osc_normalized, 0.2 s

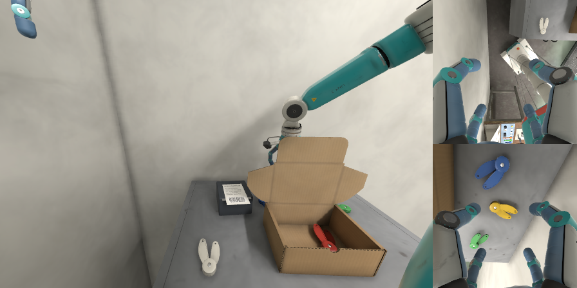R 354 -579 1062, 5 -18 -98, 31 -93 19, 89, tips 0 -51 123, 52 0 123, 0 51 123, -52 0 123. L 455 34 1382, -3 -4 -100, 9 -100 3, 89, tips 0 51 123, 51 0 123, 0 -51 123, -51 0 123. Base. Head -40 17. Camera 147 -60 1299, 73 -62 -30, -65 -76 0

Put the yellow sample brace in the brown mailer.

[-0.101, -0.114, -0.226, 0.179, 0.051, -0.110, -0.42, 0.000, 0.000, 0.000, 0.000, 0.000, 0.000, 0.000, 0.000, 0.000, 0.000, 0.000, 0.000, 0.000, 0.000, 0.000, 0.000, 0.000, 0.000, -0.42, 0.000, 0.000, 0.000, 0.000, 0.000, 0.000, 0.000, 0.000, 0.000, 0.000, 0.000, 0.000, 0.000, 0.000, 0.000, 0.000, 0.000]
